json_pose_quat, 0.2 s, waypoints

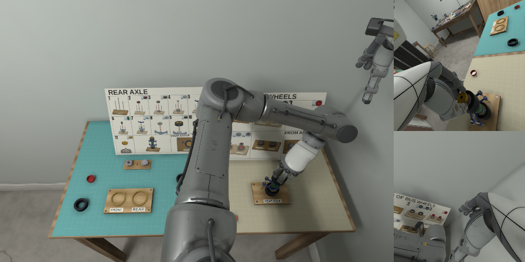R 605 45 554, 0 0 -100, 100 0 0, 104, tips 9 -10 133, 25 112 135, 7 113 135, -11 113 131. L 533 105 176, 0 0 -100, 94 -34 0, 20, tips 16 -33 134, 28 -70 135, 7 -69 135, -11 -47 60. Base. Camera 80 224 908, 55 25 -80, 40 -92 -1
{"right": {"position": [0.605, 0.045, 0.554], "rotation": [0.001, -0.707, -0.707, 0.001], "gripper": 0.104, "thumb": [0.009, -0.010, 0.133], "index": [0.025, 0.112, 0.135], "middle": [0.007, 0.113, 0.135], "ring": [-0.011, 0.113, 0.131]}, "left": {"position": [0.533, 0.105, 0.176], "rotation": [0.000, 0.819, 0.573, 0.000], "gripper": 0.020, "thumb": [0.016, -0.033, 0.134], "index": [0.028, -0.070, 0.135], "middle": [0.007, -0.069, 0.135], "ring": [-0.011, -0.047, 0.060]}, "base": [0.000, 0.000, 0.000]}

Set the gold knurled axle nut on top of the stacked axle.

{"right": {"position": [0.606, 0.046, 0.553], "rotation": [0.001, -0.707, -0.707, 0.002]}, "left": {"position": [0.534, 0.106, 0.175], "rotation": [0.000, 0.663, 0.749, -0.001], "gripper": 0.022, "thumb": [0.016, -0.031, 0.134], "index": [0.027, -0.070, 0.135], "middle": [0.007, -0.070, 0.135]}}
